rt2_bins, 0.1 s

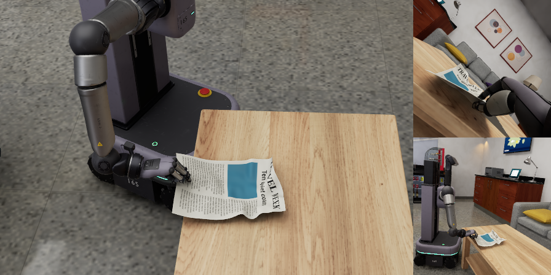R 377 -418 479, 53 33 -78, 74 27 62, 0, tips 13 35 105, 13 48 105, 5 36 63, -8 34 55. Camera 1108 -1379 1699, -42 61 -67, 85 53 -5

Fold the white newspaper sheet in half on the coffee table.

0 131 130 132 120 140 126 255 129 130 128 129 127 128 128 128 128 128 128 128
